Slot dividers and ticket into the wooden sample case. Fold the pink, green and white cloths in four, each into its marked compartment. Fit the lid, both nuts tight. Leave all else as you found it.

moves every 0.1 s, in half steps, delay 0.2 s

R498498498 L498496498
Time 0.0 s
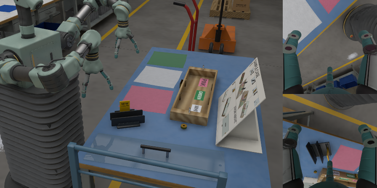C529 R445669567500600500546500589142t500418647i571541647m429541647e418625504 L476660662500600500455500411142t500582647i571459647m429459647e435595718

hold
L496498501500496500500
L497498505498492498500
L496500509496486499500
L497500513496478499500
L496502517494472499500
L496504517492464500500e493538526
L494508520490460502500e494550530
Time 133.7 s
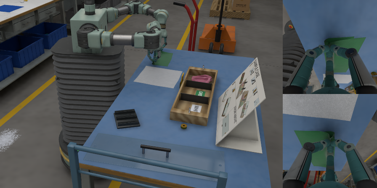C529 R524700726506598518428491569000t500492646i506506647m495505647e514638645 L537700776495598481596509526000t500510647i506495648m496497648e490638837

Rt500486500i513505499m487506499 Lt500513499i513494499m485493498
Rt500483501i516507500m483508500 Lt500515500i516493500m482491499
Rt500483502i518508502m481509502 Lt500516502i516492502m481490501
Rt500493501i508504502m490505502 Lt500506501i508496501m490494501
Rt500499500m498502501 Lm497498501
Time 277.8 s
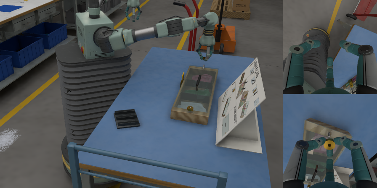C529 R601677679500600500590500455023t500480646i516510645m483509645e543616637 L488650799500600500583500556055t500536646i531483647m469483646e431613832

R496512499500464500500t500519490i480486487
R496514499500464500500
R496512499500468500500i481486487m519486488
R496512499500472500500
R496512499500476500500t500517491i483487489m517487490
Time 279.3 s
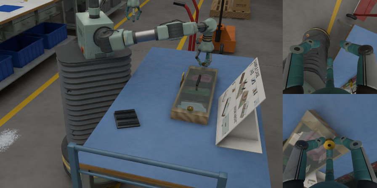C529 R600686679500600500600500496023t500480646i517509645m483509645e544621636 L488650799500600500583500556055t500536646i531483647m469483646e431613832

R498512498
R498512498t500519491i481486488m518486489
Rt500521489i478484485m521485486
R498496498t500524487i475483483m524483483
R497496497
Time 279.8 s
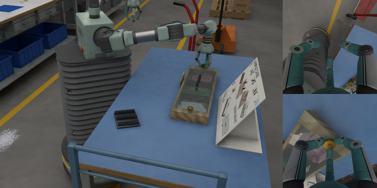C529 R600688679500600500600500496023t500480646i517509645m483509645e544622636 L488650799500600500583500556055t500536646i531483647m469483646e431613832

hold
hold
hold
hold
R495498497500546500500
R495498497500594500500
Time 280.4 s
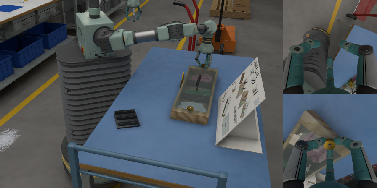C529 R600688679500600500600500496022t500481646i516509645m484509645e544622636 L488650799500600500583500556055t500536646i531483647m469483646e431613832

R495498497500630500500
R495498497502644498500t500523487i476483483m522482484
R496498499500646498500
R496498499500648498500t500522488i477483484
R496498499500648500500
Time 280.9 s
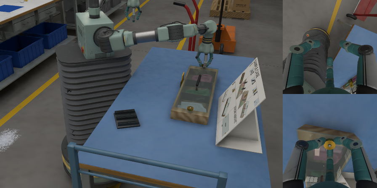C529 R600688679500600500566500425022t500481646i517509645m484510645e544623635 L488650799500600500583500556055t500536646i531483647m469483646e431613832

R498498498502648500500
R498498498502646500500
R498498498500646498500
R498498498500646498500t500520490i479485487m518483487
R498498498500646500500t500521489i478485485m520482486
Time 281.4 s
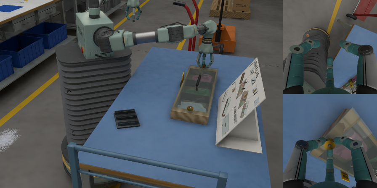C529 R600688679500600500478500402022t500481646i517509645m484510645e545624635 L488650799500600500583500556055t500536646i531483647m469483646e431613832

R498498498500646500500t500519490i480486487m517484488
R498498498500648500500t500518491i482487489m516485490
R498498498500648498500t500517491i483487489m515485490
R498498498500648498500t500516492i484488490m514486491
R499498496500646500500t500518491i482487489m516484489
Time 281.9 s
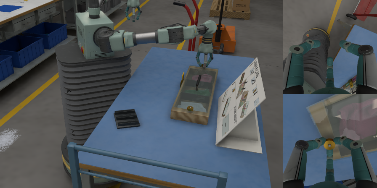C529 R600689679500600500405500470023t500480646i517509645m484509645e545625635 L488650799500600500583500556055t500536646i531483647m469483646e431613832

R499498496500646500500t500521489i479485486m519483486
R499498496500646500500t500519490i481486488m518484488
R499498496500646498500t500521489i480485486m519484486
R499498496500648498500t500523488i477484484m522482484
R499498496500648498500
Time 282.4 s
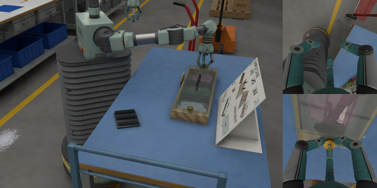C529 R600689679500600500426500567023t500480646i517509645m483509645e545627635 L488650799500600500583500556055t500536646i531483647m469483646e431613832

R499496496502648500500
R497496495502646500500
R497496495502646500500
R497498495500646500500t500517491i483487489m517487489
R497498497500648500500t500506498i494495497m506495497
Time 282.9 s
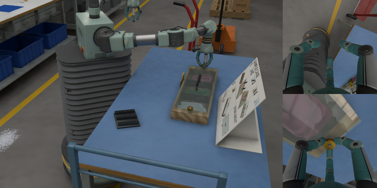C529 R600689680500600500521500598022t500481646i516510645m483509645e545630634 L488650799500600500583500556055t500536646i531483647m469483646e431613832

R497498497500640500500t500499500i501500500m499500500e502522510
R497498497500600500500t500498500i501501500m498500500
R497498497500556500500t500497500i502501500m497500500
Rt500496500i502502500m496501500
Ri502502500
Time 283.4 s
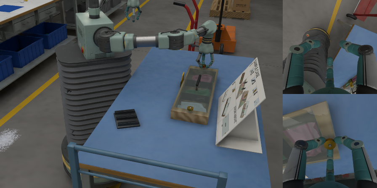C529 R600689679500600500591500542027t500479646i519511646m482511646e546633634 L488650799500600500583500556055t500536646i531483647m469483646e431613832

hold
Rt500498500i502501500m498501500
Ri502501500m498501500
R498498498500494500500t500498500
R498498498500476500500m498501501
R498498498500454500500i501501501
R498496500500438500500
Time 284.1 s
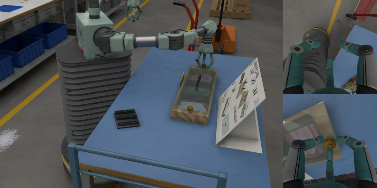C529 R600689679500600500592500538036t500474646i523513646m477513646e546633634 L488650799500600500583500556055t500536646i531483647m469483646e431613832

R498496500500426500500
R498496500500404500500
R498498498500382500500
R498498498500364500500
R498498498500356500500
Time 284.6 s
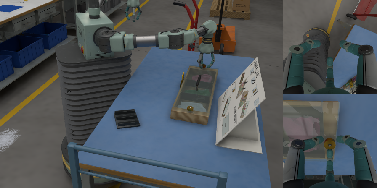C529 R600689679500600500561500579039t500473646i524514647m476513647e545631634 L488650799500600500583500556055t500536646i531483647m469483646e431613832

R498498498500354500500
R498498498500354500500
R498496498500354500500
R497496497500354500500
R497498497500354500500
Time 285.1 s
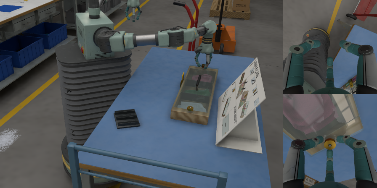C529 R600689679500600500475500597039t500473646i524514647m476513647e545629634 L488650799500600500583500556055t500536646i531483647m469483646e431613832

R498498498500354500500
R498498498498354500500
R498496498498354500500
R498498498500354500500
R498498498500354502500
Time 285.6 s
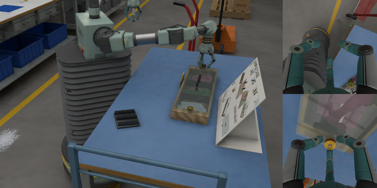C529 R600689679500600500401500517039t500473646i524514647m476513647e545626635 L488650799500600500583500556055t500536646i531483647m469483646e431613832

R497498497500352500500
R498496498500352500500
R497496497500354500500
R498498498500354500500
R498498498500354500500
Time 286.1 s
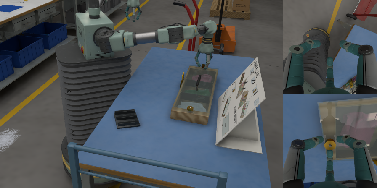C529 R600689679500600500429500430039t500473646i524514647m476513647e545625635 L488650799500600500583500556055t500536646i531483647m469483646e431613832

R498498498500354500500
R498498498500354500500
R497498497500354500500
R496498499500352500500
R498496498500354500500t500503501i496497500m504498500
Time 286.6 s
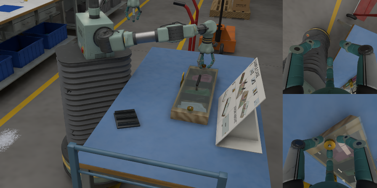C529 R600689679500600500524500403039t500473646i524514647m476513647e544623636 L488650799500600500583500556055t500536646i531483647m469483646e431613832

R498496498498354500500t500504501i495497500m505498500
R498498498498362500500m505498500
R498498498500400500500t500505500i495497500m505497500
R498498498500444502500t500505499i494497498m505497498
R497498497t500514494i483490491m516490491
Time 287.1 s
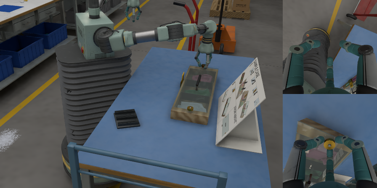C529 R600688679500600500596499472031t500476647i520512647m480512647e544622636 L488650799500600500583500556055t500536646i531483647m469483646e431613832

Rt500519491i477486486m523487486
Rt500516492i481488488m520489489
hold
R497496497500526498500i482490490m519490490
R497496497500570498500
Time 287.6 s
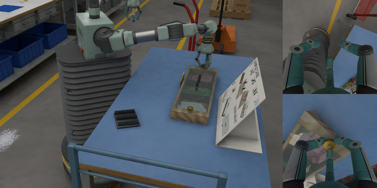C529 R600689680500600500600500496023t500480646i516509646m483509646e544622636 L488650799500600500583500556055t500536646i531483647m469483646e431613832

R497496497500612498500i481490489m519489489
R497496497500636500500
R497496497502644500500
R498496498502646500500
R498496498502646498500
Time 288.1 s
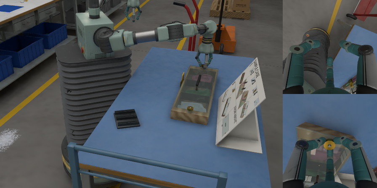C529 R600689679500600499580500440023t500480646i517509646m484510646e544622636 L488650799500600500583500556055t500536646i531483647m469483646e431613832

R498496498500646500500
R498496498500646500500i481491489m517488490
R498496498500646500500
R496496499500646498500
R496496499500646498500
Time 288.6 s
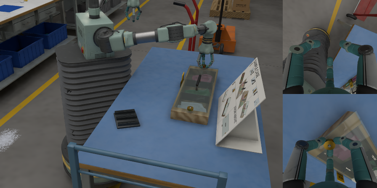C529 R600689679500600500488500401023t500480646i517509646m483510646e544624636 L488650799500600500583500556055t500536646i531483647m469483646e431613832

R498496498500646498500
R498496500502648500500
R498496500500648500500e501520506
R498496500500648500500
R498496500500646500500
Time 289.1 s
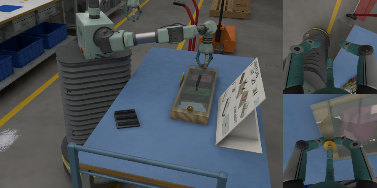C529 R600689679500600500408500460023t500481646i517509646m483510646e545625635 L488650799500600500583500556055t500536646i531483647m469483646e431613832

R498496498500646498500i480490489m518488489
R498496498500646498500
R500496498500646498500
R500496498500646498500
R500496498500648498500
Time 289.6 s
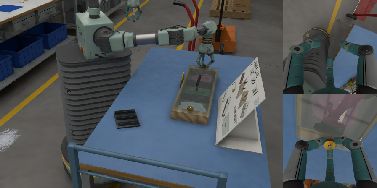C529 R600689679500600500419500559023t500481646i517510646m483510646e545628634 L488650799500600500583500556055t500536646i531483647m469483646e431613832

R500496498500648498500
R500496498502648498500
R500496498502646498500
R500496498502646500500t500515493i479490488m518487489
R500496498500646500500t500508497i489495495m510493495
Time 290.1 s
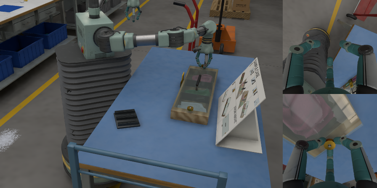C529 R600689679500600500511500599023t500480646i517509646m484510646e545630634 L488650799500600500583500556055t500536646i531483647m469483646e431613832

R500496498500646500500t500499500i500500501m501500500
R499496496500622500500t500499500i501501500m499501500
R497498497500578500500t500498500i502502500m497501500
R497498497t500497499i502502499m496501499
Rt500495500i505503500m494502500
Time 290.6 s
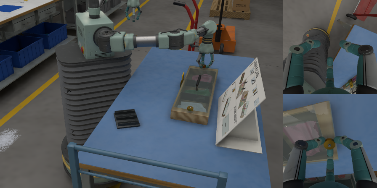C529 R600689679500600500589500546027t500478647i519510647m483511646e546633634 L488650799500600500583500556055t500536646i531483647m469483646e431613832

hold
hold
R498498498500454500500
R498498498500406500500t500499500
R498498498500370500500
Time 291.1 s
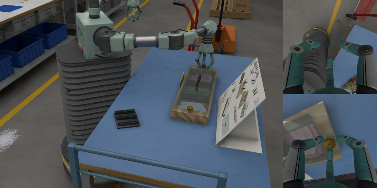C529 R600689679500600500592500538038t500473646i524513647m477513646e546633634 L488650799500600500583500556055t500536646i531483647m469483646e431613832

R498498498500358500500
R498498498500354500500
R498496498500354500500
R498496498500354500500
R498498498500354500500
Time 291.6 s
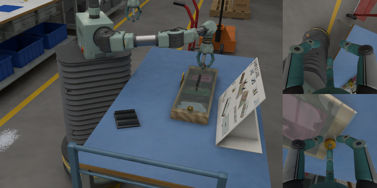C529 R600689679500600500526500597039t500473646i524513647m477513646e545631634 L488650799500600500583500556055t500536646i531483647m469483646e431613832

R498498498500354500500
R498498498500354500500
R498498498500354500500
R498498498500354500500
R497498497500354500500
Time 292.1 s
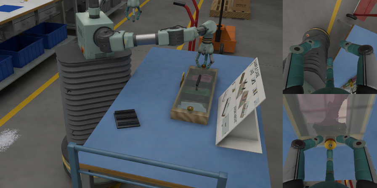C529 R600689679500600500430500571039t500472646i524513647m477513646e545628634 L488650799500600500583500556055t500536646i531483647m469483646e431613832

R498496498500354500500
R498496498498352500500
R498496498498352500500
R497498497500354500500
R498498498500354502500
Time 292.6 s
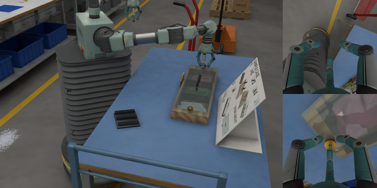C529 R600689679500600499406500465039t500472646i524513647m477513646e545625635 L488650799500600500583500556055t500536646i531483647m469483646e431613832

R497498497500354500500
R498498498500354500500
R498498498500354500500
R498498498500354500500
R498498498500354500500
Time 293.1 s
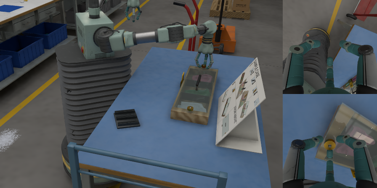C529 R600689679500600500473500404039t500472646i524513647m477513646e545624635 L488650799500600500583500556055t500536646i531483647m469483646e431613832

R498498498500354500500
R498498498500354502500
R498496498500352502500t500504500i496498500m503499500
R498496498500352500500i495498500m503498500
R496496499500360500500t500505500i495498500
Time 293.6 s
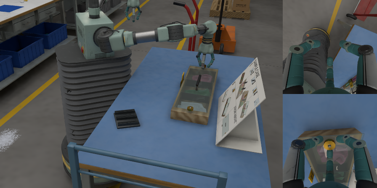C529 R600689679500600500569500428039t500473646i524513647m477513646e544623636 L488650799500600500583500556055t500536646i531483647m469483646e431613832

R496498499500400500500t500505500i495497499m503498500
R497498497500446500500t500504500i497498499m503498500
Rt500503500i498498500m503498500
Rt500504498i494496497m505497498
Rt500512494i485491492m514492492
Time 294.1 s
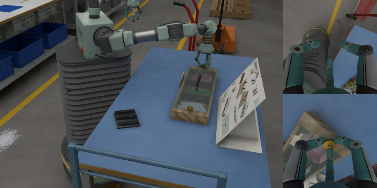C529 R600689680500600500600500495027t500479647i518510646m481511646e544622636 L488650799500600500583500556055t500536646i531483647m469483646e431613832

Rt500518491i478488487m521489488
R497498497500524500500t500516492i480489488m519490489
R497496497500568500500t500519491i478488486m522488487
R497496497500612500500t500520489i475487484m524486485
R497496497500636498500t500521488i473487482m525484483
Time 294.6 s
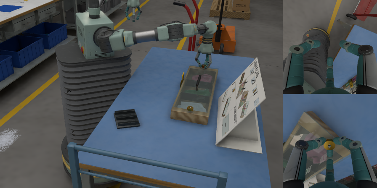C529 R600689680500600500599500490023t500480646i516508645m483510645e544622636 L488650799500600500583500556055t500536646i531483647m469483646e431613832

R497496497500644498500t500521489i473487483m524484484
R497496497500646498500t500520489i474488483
R497496497500646500500
R497496497502648500500
R498496498502646500500
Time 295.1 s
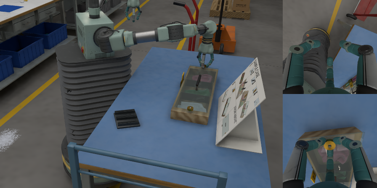C529 R600689680500600500549500413022t500481645i516508645m483511645e544623636 L488650799500600500583500556055t500536646i531483647m469483646e431613832

R498496498500648498500
R498496498500646500500t500518491i476490485m521485486
R496496499500646500500t500515493i479492489m517487489
R496496499500646500500t500513494i481493490m516487490
R496496499500646498500
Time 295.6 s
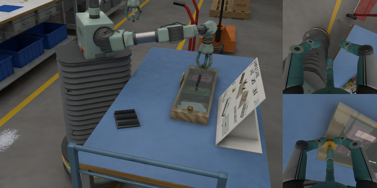C529 R600689679500600500449500414022t500481645i516508645m483510645e545624636 L488650799500600500583500556055t500536646i531483647m469483646e431613832

R496496501500648498500t500515493i479491488m518487489
R498496500500648498500t500517491i477489486m521486486e501518504
R498496500502648500500t500519490i475488484m523484485
R498496500502646500500t500520489i473487482m524483483
R498496500502646500500
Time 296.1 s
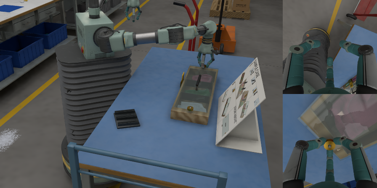C529 R600689679500600499400500501022t500481645i516509645m483510645e545626635 L488650799500600500583500556055t500536646i531483647m469483646e431613832

R500496500500646498500
R500496500500646498500
R500496500500646498500
R500496500500646498500
R500496500500646498500
